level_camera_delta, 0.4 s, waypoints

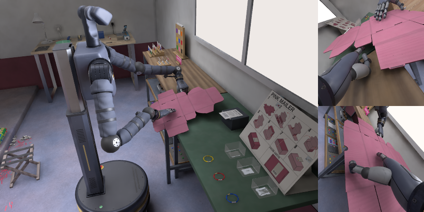R -4 849 1341, 34 93 16, 41 -30 86, 91, tips 89 42 90, 27 144 97, 4 153 103, -18 145 97, -39 124 84. L 124 844 1677, 5 98 -18, -26 19 95, 0, tips 31 -84 75, 27 -143 97, 5 -40 64, -9 -38 58, -21 -38 54. Base. Camera 1601, -3 47 88, 100 6 0

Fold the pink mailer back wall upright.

R499500498496500512501t502500498i500501499m502502497r500500500l500500500 L510500460500504500500t495500512i500500500m500500500r500500500l500500500 B500500500
